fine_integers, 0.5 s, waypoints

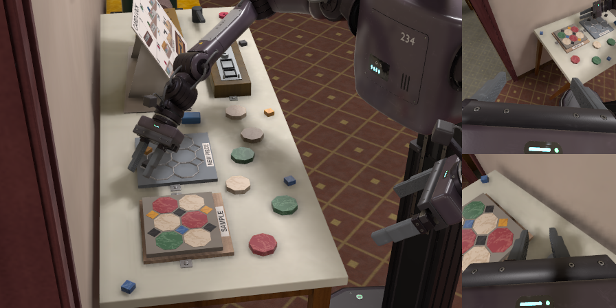R 570 -340 925, 73 30 -62, 38 -92 0, 35. L 496 370 1249, 37 -63 -68, -86 -51 1, 110. Base. Camera 1148 917 1920, -45 -68 -57, -83 55 0
56983,-33960,92532,-26303,-5245,-12804,3459,49579,36971,124886,22287,-12530,9669,11000,0,0,0

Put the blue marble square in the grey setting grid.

67730,-17013,92221,-25842,-6163,-12545,3459,49608,37059,124845,22280,-12534,9678,11000,-3,-2,4
